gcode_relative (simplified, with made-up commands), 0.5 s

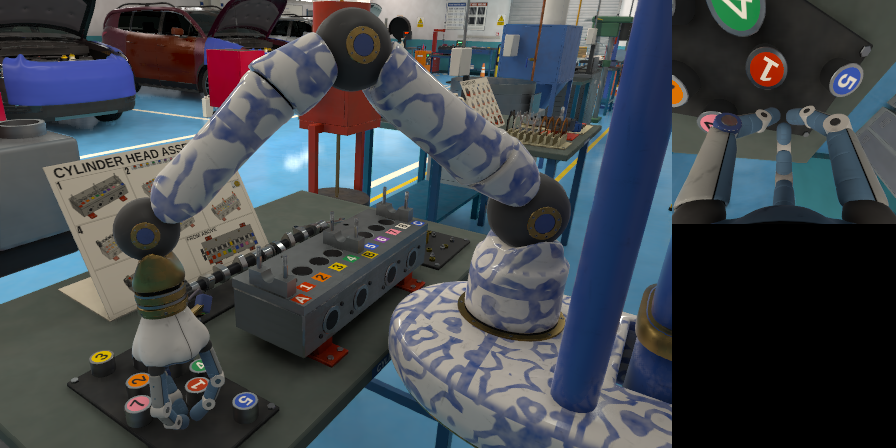R 353 396 37, -17 2 -99, -98 14 17, 9, tips 0 -14 145, 10 6 143, -10 6 143. Base. Camera -86 712 507, 52 -77 -37, -82 -57 2

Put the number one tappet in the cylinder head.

G91 G1 X10.0 Y-13.8 Z29.9 A0.0 B0.0 C0.0 S40.6
M100 (thumb) 0.0 -11.2 -0.3
M100 (index) 8.7 4.7 -0.2
M100 (middle) -8.9 4.8 -0.2
